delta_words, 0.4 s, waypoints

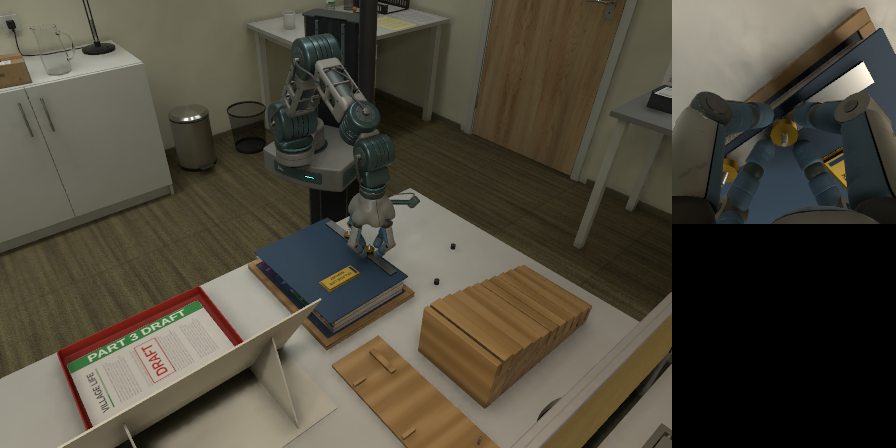R 78 759 935, 0 100 0, -72 0 -70, 33, tips 0 -26 157, 26 0 157, 0 26 157, -26 0 157. Base. Camera 1597, 0 59 81, 100 1 0

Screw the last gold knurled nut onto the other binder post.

R up 1 ccw 53 open 1t500500500i499500500m500500500r500500500 B500500499
